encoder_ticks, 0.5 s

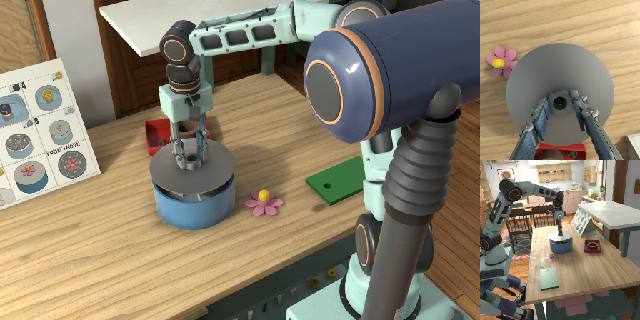R joints 28 35 63 93 -32 73 42, 503 141 142, -1 0 -100, 0 100 0, 38. Torso joints 222. Camera -370 543 932, 65 -40 -64, -53 -85 -1
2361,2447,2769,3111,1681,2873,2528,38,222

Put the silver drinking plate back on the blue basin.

2363,2450,2764,3118,1684,2859,2524,0,222
